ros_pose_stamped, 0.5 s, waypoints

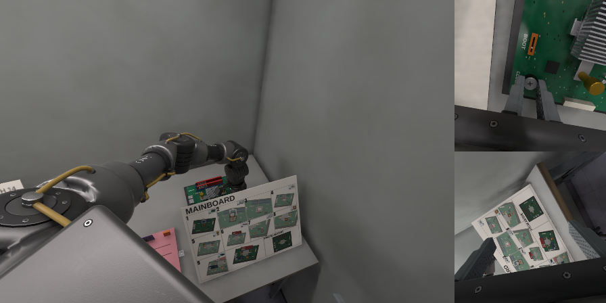R 327 -128 980, 67 53 -51, -51 -16 -84, 110. L 555 304 837, -1 0 -100, 59 81 0, 18. Base. Head 34 43. Camera 118 47 1624, 60 41 -69, 57 -82 0
right_pose: {position: {x: 0.3271, y: -0.1275, z: 0.9797}, orientation: {x: -0.743, y: 0.451, z: -0.171, w: 0.464}}
right_gripper: {position: 0.1100}
left_pose: {position: {x: 0.5550, y: 0.3040, z: 0.8369}, orientation: {x: -0.312, y: -0.950, z: 0.002, w: 0.002}}
left_gripper: {position: 0.0180}
base: {forward: 0.0000, left: 0.0000, turn_left: 0.000}
head: {pan: 0.602, tilt: 0.758}

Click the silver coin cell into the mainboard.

right_pose: {position: {x: 0.3271, y: -0.1275, z: 0.9798}, orientation: {x: -0.743, y: 0.451, z: -0.171, w: 0.464}}
left_pose: {position: {x: 0.5551, y: 0.3033, z: 0.8331}, orientation: {x: -0.312, y: -0.950, z: 0.001, w: 0.002}}
left_gripper: {position: 0.0000}
base: {forward: 0.0001, left: 0.0001, turn_left: 0.000}
